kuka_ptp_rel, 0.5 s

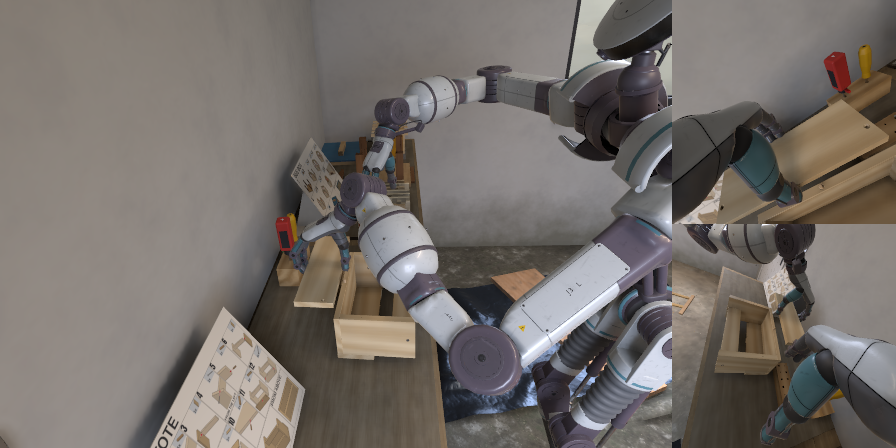R joints 92 73 -81 115 98 -55 -19, 591 -278 1110, -1 0 -100, 54 84 0, 119, tips 22 -13 152, 30 128 154, 6 131 155. L joints 63 23 -50 104 26 -94 49, 734 13 1049, 1 1 -100, -100 4 -1, 89, tips 21 -4 154, 30 -113 155, 6 -114 154. Torso joints 544. Base. Camera 536 945 1704, 14 -86 -49, -99 -11 -9

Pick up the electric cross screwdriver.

R: PTP_REL {A1 0.01, A2 -0.04, A3 0.01, A4 -0.09, A5 0.05, A6 -0.02, A7 -0.06}
L: PTP_REL {A1 -4.86, A2 0.64, A3 -2.69, A4 9.00, A5 -3.57, A6 -3.38, A7 4.79}
L: GRIP(74.4)
